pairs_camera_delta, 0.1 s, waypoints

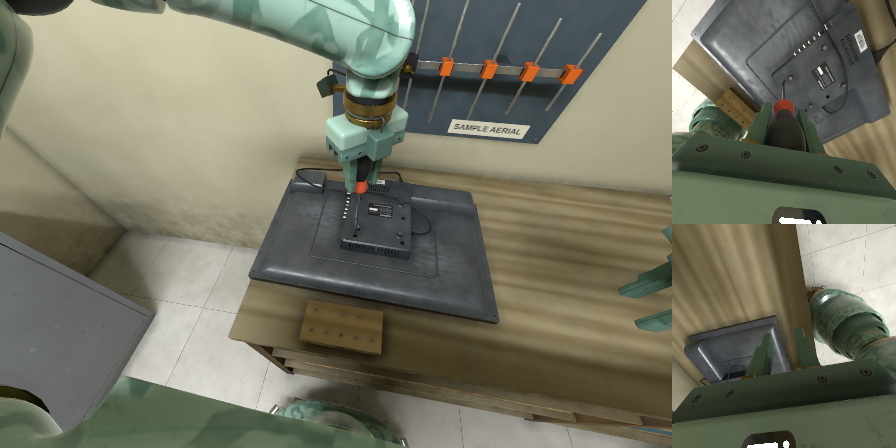R 370 99 294, -1 61 79, -20 78 -60, 30. L 45 -78 436, 1 60 80, 88 -39 28, 35. Base. Head 11 53. Camera 1262, 0 -60 -80

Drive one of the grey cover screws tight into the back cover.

R: position x=-1 y=+0 z=+0 rotation rx=+0.1 ry=-0.4 rz=+0.0 | L: position x=+0 y=+1 z=+2 rotation rx=+0.4 ry=-18.5 rz=-24.4 grip=-35 | base forward=+0 left=+0 turn_left=+0.0 | head pan=-0.3 tilt=-0.5
